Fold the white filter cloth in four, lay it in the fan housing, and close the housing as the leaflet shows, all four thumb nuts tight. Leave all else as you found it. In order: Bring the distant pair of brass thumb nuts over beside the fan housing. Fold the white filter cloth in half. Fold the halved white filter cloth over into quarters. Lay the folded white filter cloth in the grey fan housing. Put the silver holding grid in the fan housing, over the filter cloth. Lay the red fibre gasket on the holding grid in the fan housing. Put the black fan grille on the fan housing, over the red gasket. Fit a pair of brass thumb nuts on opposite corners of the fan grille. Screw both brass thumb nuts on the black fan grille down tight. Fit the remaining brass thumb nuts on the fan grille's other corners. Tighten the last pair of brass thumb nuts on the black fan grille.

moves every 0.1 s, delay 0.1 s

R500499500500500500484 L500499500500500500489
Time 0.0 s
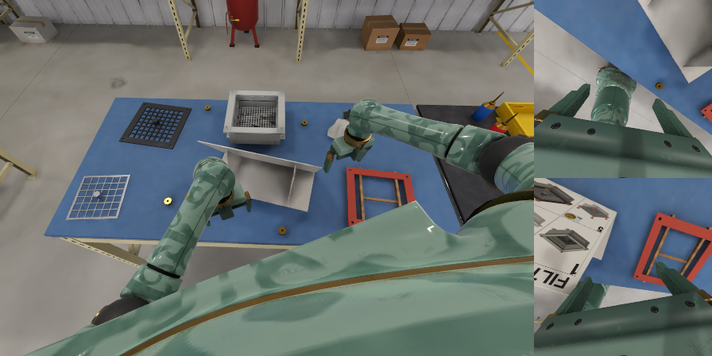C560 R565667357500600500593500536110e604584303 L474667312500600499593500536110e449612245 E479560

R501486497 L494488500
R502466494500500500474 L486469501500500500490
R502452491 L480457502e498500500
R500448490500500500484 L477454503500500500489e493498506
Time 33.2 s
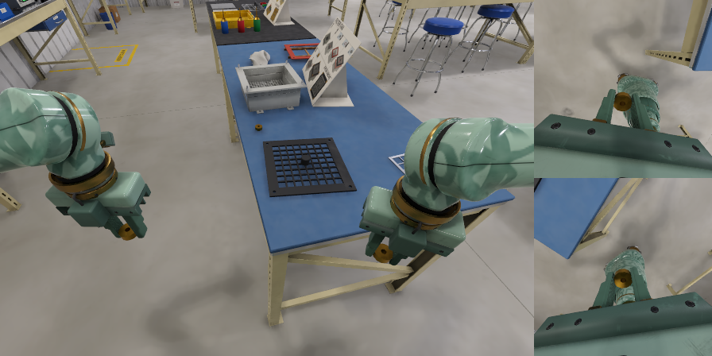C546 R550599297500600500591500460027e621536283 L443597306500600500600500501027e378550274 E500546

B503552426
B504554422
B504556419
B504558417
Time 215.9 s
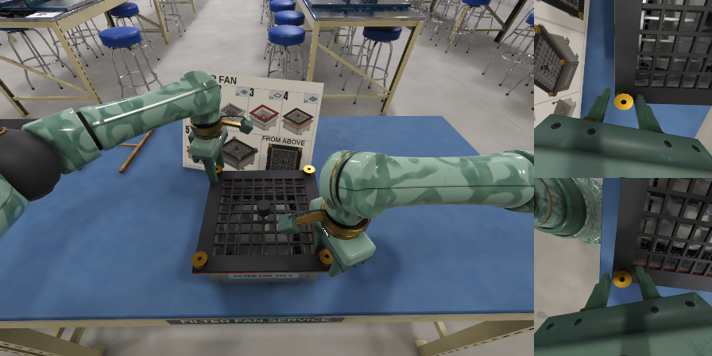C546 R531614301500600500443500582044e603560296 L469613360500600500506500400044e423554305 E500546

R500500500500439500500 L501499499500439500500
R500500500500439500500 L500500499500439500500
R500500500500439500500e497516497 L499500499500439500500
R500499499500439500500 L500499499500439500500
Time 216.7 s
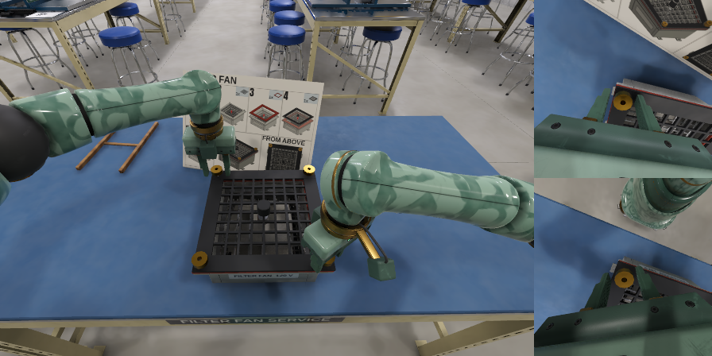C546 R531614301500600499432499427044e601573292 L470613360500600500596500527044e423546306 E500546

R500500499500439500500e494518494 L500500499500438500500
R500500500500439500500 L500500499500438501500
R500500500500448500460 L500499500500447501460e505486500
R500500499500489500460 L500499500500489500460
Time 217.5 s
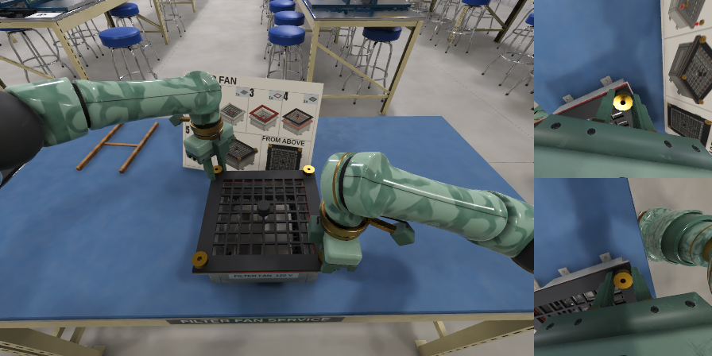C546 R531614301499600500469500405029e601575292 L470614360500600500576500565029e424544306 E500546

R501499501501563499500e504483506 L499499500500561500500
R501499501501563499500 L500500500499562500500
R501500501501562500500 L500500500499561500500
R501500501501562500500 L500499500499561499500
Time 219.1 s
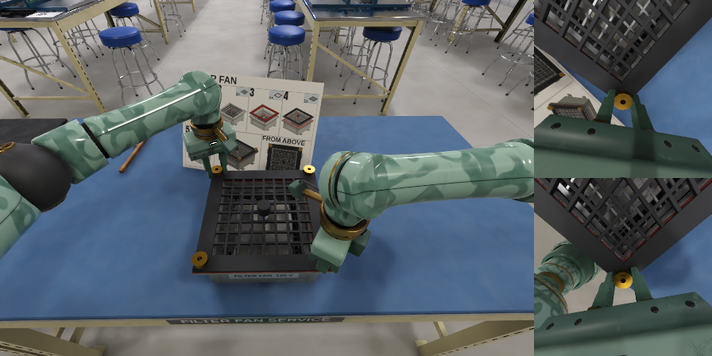C546 R530614301499600500569501573029e603550298 L470614360500600501403500474027e424562304 E500546

R502499500500562499500 L500499500500561500500
R502500500500563500500 L500499500500562500500
R502500500501558500500 L500499500500557500500e503503500
R502499500501538499500 L500499500500536500500
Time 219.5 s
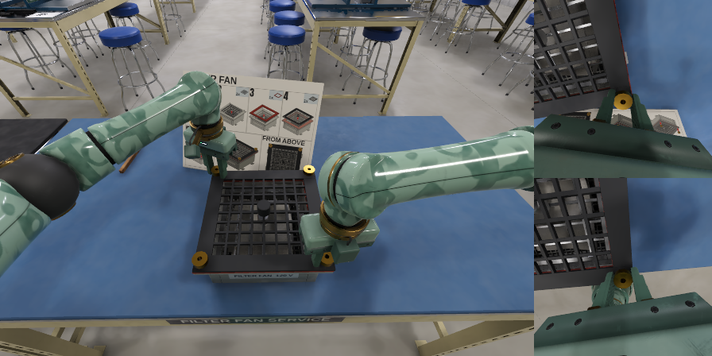C546 R530614301500600500600500492029e602545299 L470614360501600500420500559027e425565303 E500546

L500499500500514500500
R502499500500503500500
hold
hold
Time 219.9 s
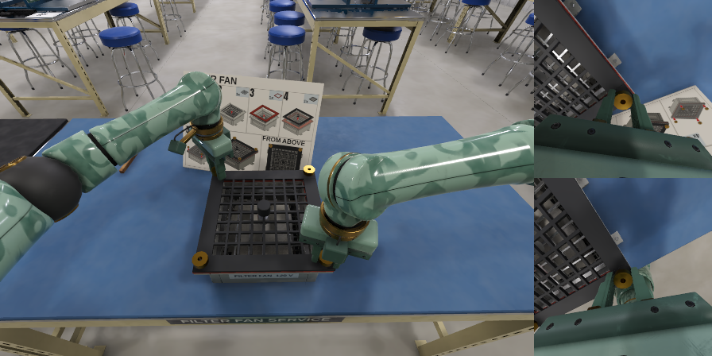C546 R530614301500600500595500470029e602544299 L470614360501600500435500576027e425565303 E500546

R502499500500476500515 L500498500500474501517
R502498500500451500500e503512498 L500498500500449501500
R501498500500439500500 L500498500500439500500
R500500499500439499500 L500500499500439499500
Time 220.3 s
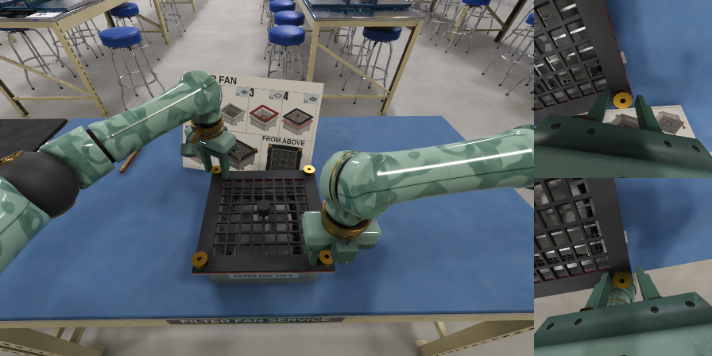C546 R531614301499600500597500526044e602547298 L469613360500600500404500528044e424563304 E500546

R499500500500439499500 L500499499500439500500
R499500499500439500500 L500499499500439500500
R500500499499438500500e502516497 L500499499500438500500
R501500500500438500500 L500500499500438500500
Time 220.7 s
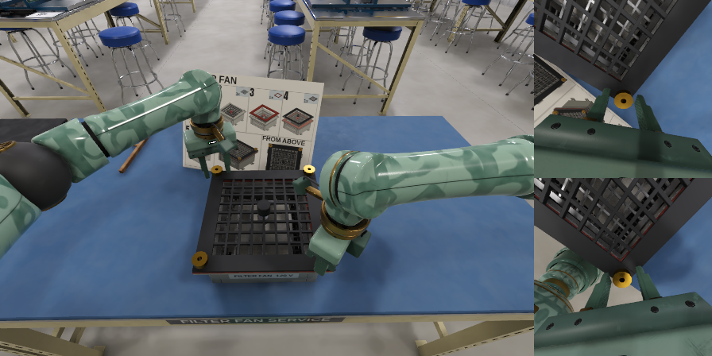C546 R531614301500600500540500592044e603553297 L470613360500600500418500442044e423559304 E500546

R500500500500439500500 L500500500500439500500
R500500499500439500500 L500500499500439500500
R500499499500439500500e499516497 L500499499500439500500
R500499499500439500500 L500499499500439500500
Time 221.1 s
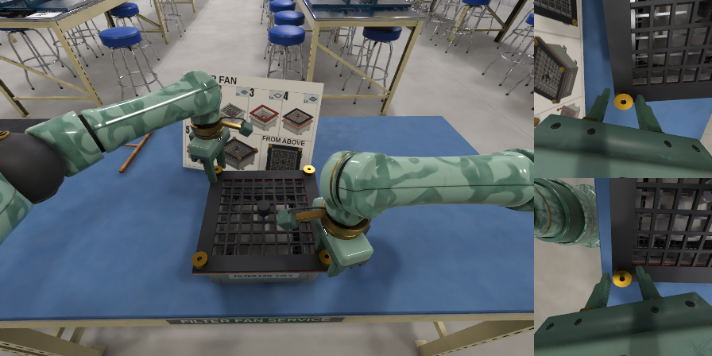C546 R531614301500600500453500588044e603559296 L470614360500600500494500400044e423556305 E500546

R500500500500439500500 L500499499500439500500
R499500500500439500500 L500499499500439501500
R499500499500439500500 L500500500500439500500e501487502
R500499499500439500500 L500500500500439500500
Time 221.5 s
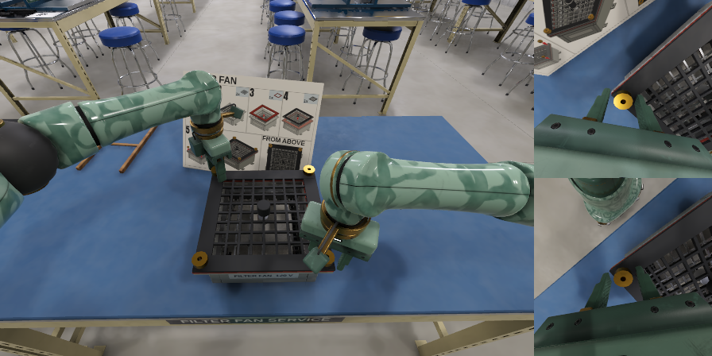C546 R531614301500600499402500519044e603565295 L470614360500600500574500433044e423551305 E500546

R500500500500439500500e498518495 L499499499500438500500
R500500500500439500500 L500499499500439500500
R500500499500439500500 L500499499500439500500
R500500499500439500500e496517495 L500499500500439500500
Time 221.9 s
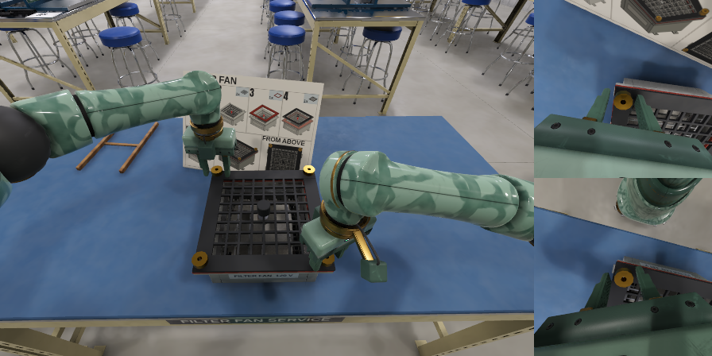C546 R531614301500600499424500435044e602571293 L470614360500600500599500517044e424547306 E500546

R500500499500439500500 L500500499500439500500
R500499500500439500500 L500500499500439501500
R500499500500439500500e494517494 L500499499500439501500
R500500500500447500460 L500499500501447500460
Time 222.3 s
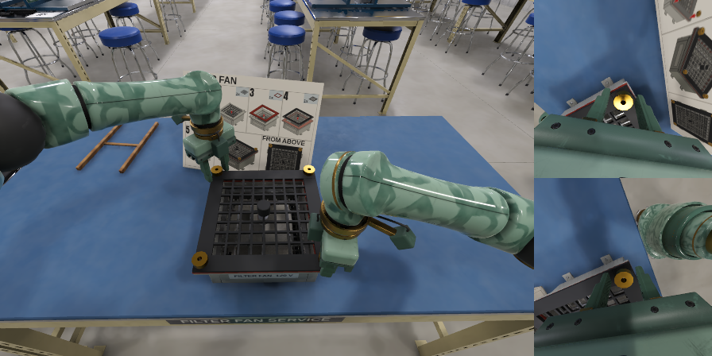C546 R531614301500600500503500400044e599578291 L470614360500600499549501587044e425542306 E500546

R500500499500489500460 L500499500501489500460
R500500499500534500469 L500499499500534500460
R500500500501557500500e505485505 L500499499499557500490
R500499501501561500500 L500499499499561499490
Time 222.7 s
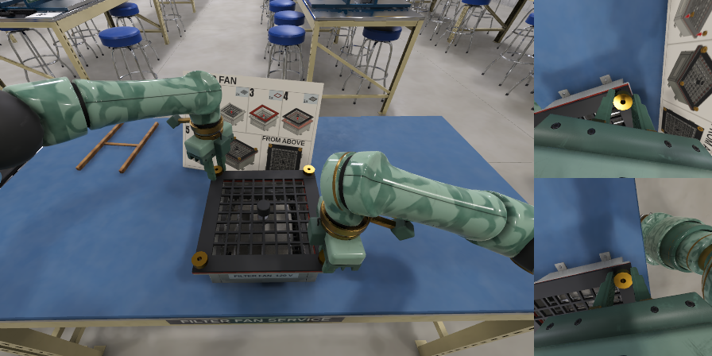C546 R531614301500600500480500402027e600577291 L470614360500600500569500573029e424544306 E500546

R500499501501562500500 L500499499499562499490e498509499
R500499501501563500500 L500499499500562500500
R500499501501563500500e503484505 L500499499500561500500
R501499501501563499500 L500499499499561500500
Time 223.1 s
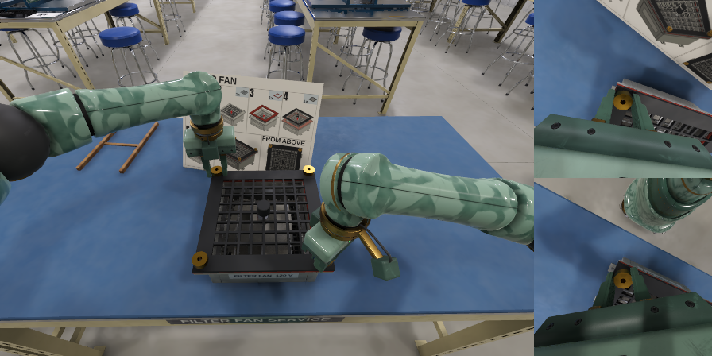C546 R531614301499600500411499455027e602570294 L470614360500600500600500492029e423548306 E500546

R501499502501562499500 L500499500499562500500
R501500502501562499500e502484505 L500499500500562500500
R501500502501563500500 L500499500500561499500
R502500502501563500500 L500499500499561500500
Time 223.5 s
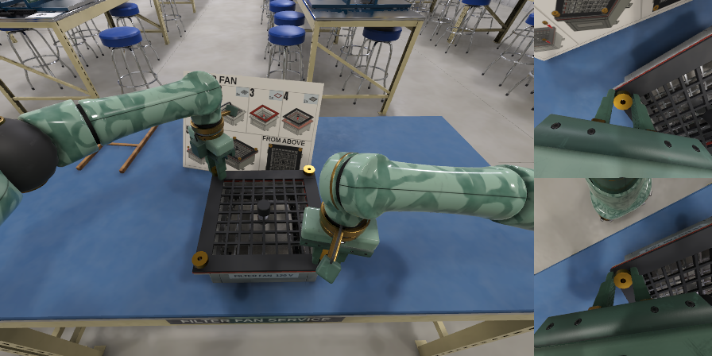C546 R530614301499600500409500541027e603563295 L470614360500600500556500417029e423553305 E500546

R502500502500562499500e501486503 L500499500500561500500
R502500502500562499500 L500499500500561500500
R502500501501563499500 L500499500500562500500
R503500501501562499500 L500499500500561500500e500506499
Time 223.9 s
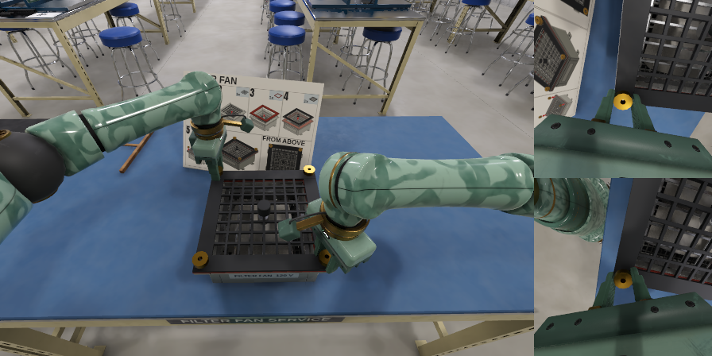C546 R530614301499600500476500597027e603557297 L470614360500600500470500405029e423558305 E500546

R503500501500562500500 L500499500500561500500
R503500501500562500500e499486502 L500499500500561500500
R503500500500562499500 L500499500500561500500
R503500500500562499500e499487502 L500499500500561500500
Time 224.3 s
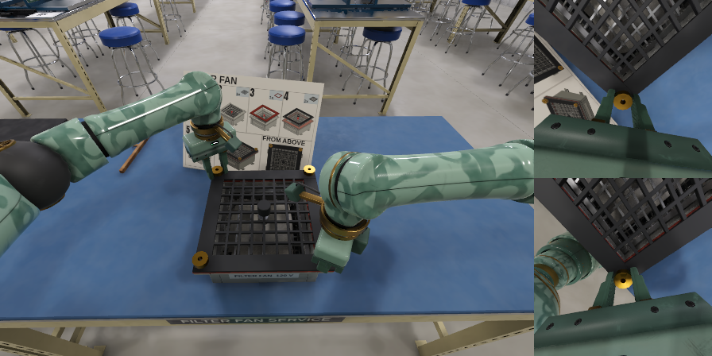C546 R530614301499600500561501580027e603551298 L470614360500600500407500464029e424561304 E500546

R503500500500562499500 L500499501500561500500
R503500500500563499500 L500499501500562500500
R502500500500562499500e498487502 L500499501500561500500
R502500500500558499500 L500499501500557500500
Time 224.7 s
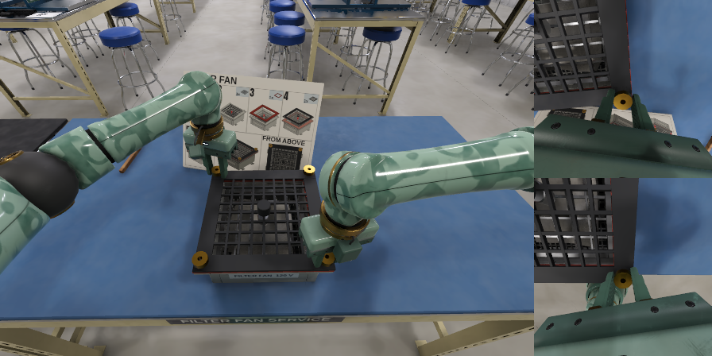C546 R530614301499600500600501503027e602546299 L470614360500600500414500550029e425564303 E500546

R502499500500538499500 L500499501500536500500
L500499501500514500500
hold
hold
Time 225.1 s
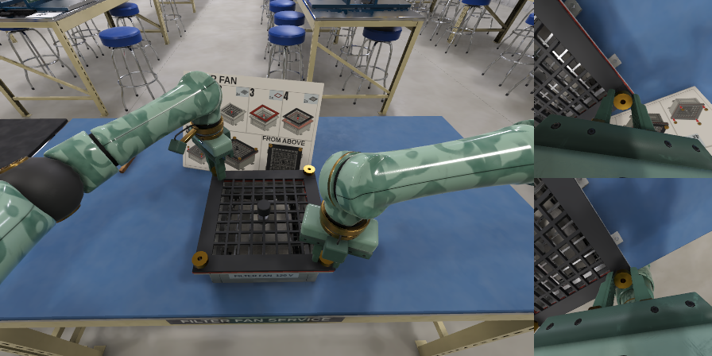C546 R530614301500600500595500470027e602544299 L470614360500600500434500575029e425566303 E500546

R502499500500476499517 L500498501500475500515
R502498500500451499500 L500498501501450500500
R501499499500440500500 L501499499501439500500
R500500499499439500500e502516498 L501499498500439500500
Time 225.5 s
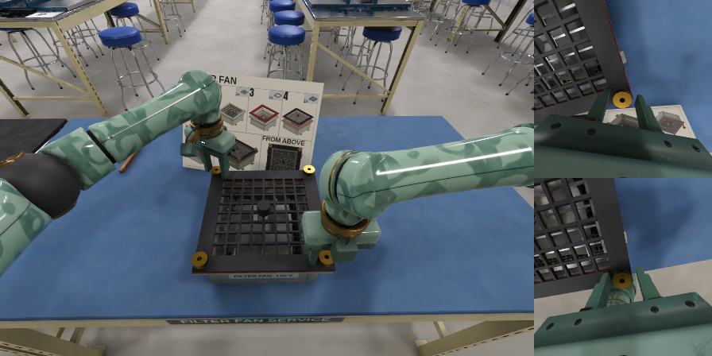C546 R531614301500600500597500526044e602547298 L469614360500600501404500528044e424563303 E500546

R499499499500439500500 L500499499500439500500
R500500500500439500500 L500500500500438500500
R500500500500439500500 L500500499500439500500e497488502
R500500499500439499500 L500499499500439500500
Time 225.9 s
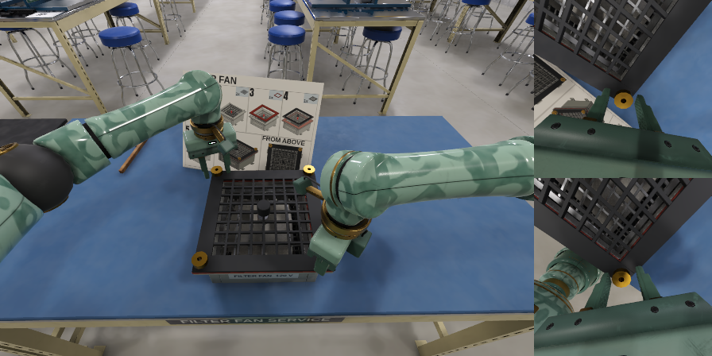C546 R531614301499600500540500591044e603553297 L470613360500600500418500442044e424559304 E500546

R500499499500439499500 L499499499500439500500
R500499499500438500500e500517496 L500499499500438500500
R500500500500438500500 L500500499500438500500
R500500500500439500500 L501500499500439500500
